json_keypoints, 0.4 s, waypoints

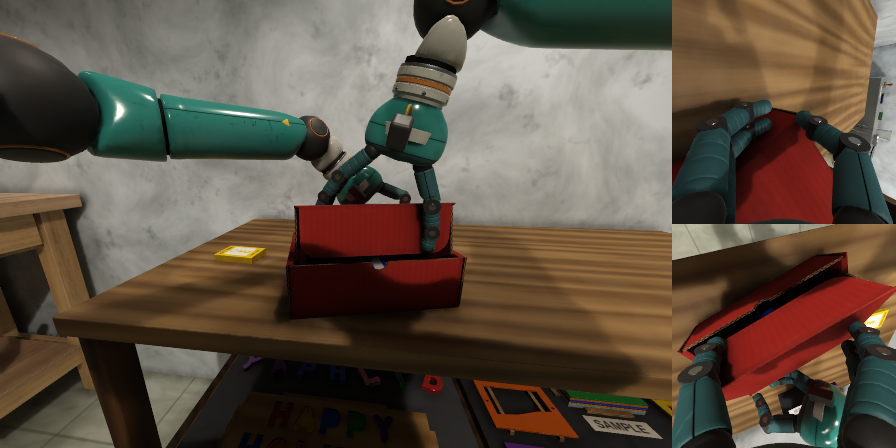R 500 -29 120, 20 25 -95, 20 94 29, 126, tips 0 -76 145, 12 77 145, -12 74 147. L 638 -90 74, 14 -70 -70, -17 -71 68, 27, tips 0 22 146, 12 -21 146, -12 -21 146. Base. Head 3 14. Camera 193 5 194, 97 6 -25, 6 -100 0
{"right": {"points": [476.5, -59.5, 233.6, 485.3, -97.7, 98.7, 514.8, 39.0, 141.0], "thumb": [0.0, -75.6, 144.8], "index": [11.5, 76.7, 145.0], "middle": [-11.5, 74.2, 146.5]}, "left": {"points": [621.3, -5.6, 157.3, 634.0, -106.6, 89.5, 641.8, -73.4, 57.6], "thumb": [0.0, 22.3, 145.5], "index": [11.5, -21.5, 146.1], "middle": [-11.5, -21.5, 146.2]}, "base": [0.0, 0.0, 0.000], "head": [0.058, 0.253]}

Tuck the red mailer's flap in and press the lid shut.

{"right": {"points": [465.2, -44.3, 231.0, 475.9, -98.6, 104.2, 505.4, 34.5, 124.5], "thumb": [0.0, -73.9, 145.3], "index": [11.5, 66.7, 149.0], "middle": [-11.5, 74.2, 146.7]}, "left": {"points": [620.8, -5.7, 157.2, 633.3, -106.5, 89.3, 641.0, -73.6, 57.6], "thumb": [0.0, 21.7, 145.4], "index": [11.5, -21.4, 146.0], "middle": [-11.5, -20.3, 146.6]}, "base": [0.2, 0.0, 0.000]}
